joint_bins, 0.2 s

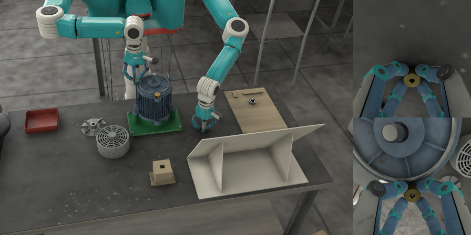R joints 86 31 -73 96 89 -89 166, 424 -49 219, 0 0 -100, 10 -100 0, 22, tips 0 -17 123, 18 0 123, 0 18 123, -18 0 123. L joints 63 33 -74 64 -105 72 28, 537 211 12, 0 -1 -100, 97 -25 0, 19, tips 0 15 123, 16 0 123, 0 -17 123, -17 0 123. Torso joints 467. Base. Camera 1606 -150 1118, -71 16 -69, 19 98 4

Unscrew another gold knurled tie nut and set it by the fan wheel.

128 128 128 128 128 128 128 9 128 129 128 126 128 128 128 126 128 130 128 128 128 128 128 128 128 128 128 52 128 130 128 130 128 128 128 126 128 125 128 128 128 128 128 128
